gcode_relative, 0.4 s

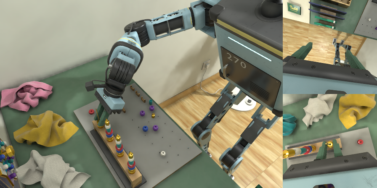R 671 -172 113, 52 0 -86, 0 -100 0, 21. L 356 325 352, 0 0 -100, 0 -100 0, 110. Base. Camera 821 311 743, -40 -57 -72, -82 57 0

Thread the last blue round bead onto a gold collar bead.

T1 G91 G1 X-0.2 Y-0.4 Z-5.9 A0.0 B0.0 C0.0 S31.2
